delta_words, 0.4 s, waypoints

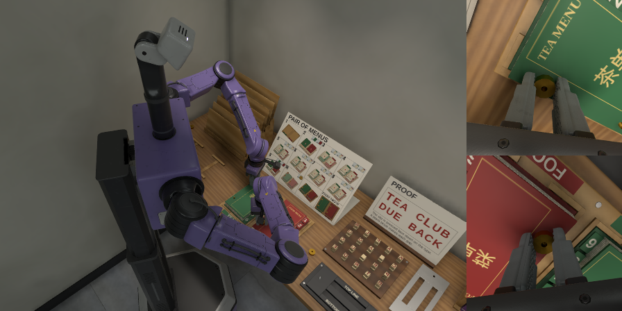R 115 1126 737, 0 100 0, -100 0 1, 23. L 95 1125 940, 0 100 0, -47 0 -88, 23. Base. Camera 1177, 0 72 70, 100 0 0

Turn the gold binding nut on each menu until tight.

R right 0 ccw 30 open 15 L down 1 ccw 30 open 15 B500500500
